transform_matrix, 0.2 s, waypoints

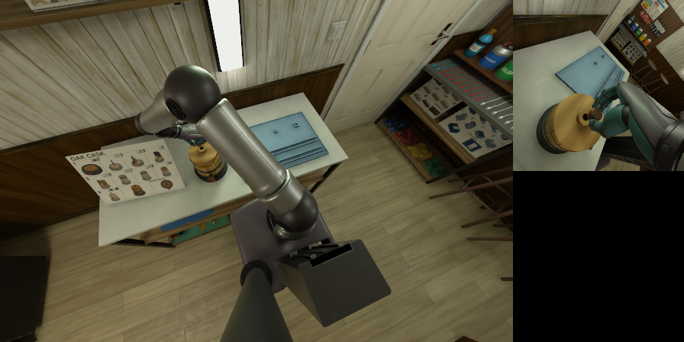R 526 225 266, 0 -1 -100, 18 -98 0, 21, tips 15 27 124, 24 63 126, 6 63 126, -10 43 56, -22 41 51. Base. Camera 1 135 918, 41 -15 -90, -35 -94 0
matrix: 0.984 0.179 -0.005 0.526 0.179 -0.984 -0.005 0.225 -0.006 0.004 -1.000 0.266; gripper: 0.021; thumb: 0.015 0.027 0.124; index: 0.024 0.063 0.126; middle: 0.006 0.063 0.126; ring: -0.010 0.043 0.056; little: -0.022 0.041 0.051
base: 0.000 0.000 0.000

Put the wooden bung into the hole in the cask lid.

matrix: 0.985 0.171 0.002 0.526 0.171 -0.985 0.003 0.222 0.002 -0.002 -1.000 0.253; gripper: 0.007; thumb: 0.016 0.037 0.122; index: 0.023 0.058 0.124; middle: 0.006 0.058 0.124; little: -0.021 0.041 0.051
